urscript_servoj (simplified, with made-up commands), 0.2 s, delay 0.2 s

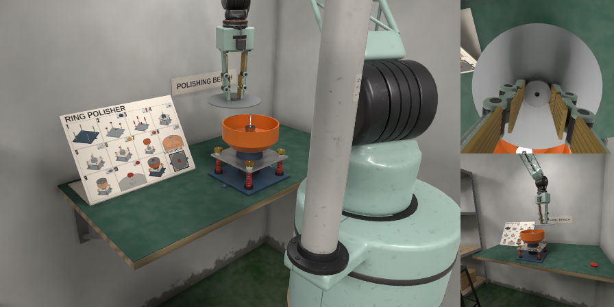R joints 25 39 99 0 41 -6, 757 -336 281, 2 -1 -100, -32 -95 0, 40. Torso joints 227. Base. Camera -265 608 625, 68 -62 -39, -67 -74 1
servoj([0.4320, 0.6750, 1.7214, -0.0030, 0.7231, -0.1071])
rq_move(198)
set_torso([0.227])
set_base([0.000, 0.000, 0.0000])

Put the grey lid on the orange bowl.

servoj([0.4409, 0.5596, 1.9302, -0.0064, 0.6518, -0.2522])
rq_move(214)
